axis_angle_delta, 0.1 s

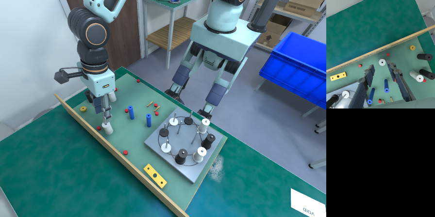R 648 -102 148, 18 -2 -98, -12 -99 0, 45. Base. Camera 760 233 589, -49 -34 -80, -63 77 6

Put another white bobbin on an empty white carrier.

position: 0.4 -0.5 -3.0; rotation: -0.39 -0.88 -0.27 0.7
base: 0.0 0.0 0.0
